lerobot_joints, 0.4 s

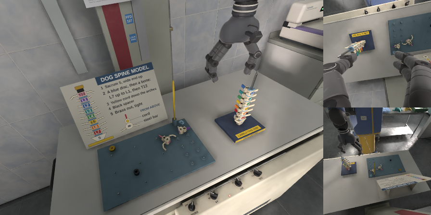R joints 141 41 -123 124 -72 31 94, 615 -225 316, 1 0 -100, 30 95 1, 102, tips 0 -67 177, 15 57 178, -15 58 178. Torso joints 654. Base. Camera 264 183 616, 69 -27 -67, -44 -89 -9
{"j1.pos": 140.8, "j2.pos": 41.1, "j3.pos": -123.0, "j4.pos": 123.5, "j5.pos": -72.3, "j6.pos": 31.3, "j7.pos": 94.2, "grip.pos": 67, "thumb_x.pos": 0.0, "thumb_y.pos": -67.0, "thumb_z.pos": 176.9, "index_x.pos": 15.2, "index_y.pos": 56.6, "index_z.pos": 178.1, "middle_x.pos": -15.2, "middle_y.pos": 58.4, "middle_z.pos": 178.3, "t1.pos": 653.7, "forward.pos": 0.0, "left.pos": 0.0, "turn_left.pos": 0.0}

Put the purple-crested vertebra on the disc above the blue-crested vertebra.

{"j1.pos": 135.0, "j2.pos": 38.4, "j3.pos": -122.4, "j4.pos": 125.5, "j5.pos": -67.6, "j6.pos": 25.2, "j7.pos": 100.5, "grip.pos": 51, "thumb_x.pos": 0.0, "thumb_y.pos": -52.4, "thumb_z.pos": 176.9, "index_x.pos": 15.2, "index_y.pos": 46.1, "index_z.pos": 178.1, "middle_x.pos": -15.2, "middle_y.pos": 46.8, "middle_z.pos": 178.2, "t1.pos": 654.2, "forward.pos": 0.0, "left.pos": 0.1, "turn_left.pos": 0.0}
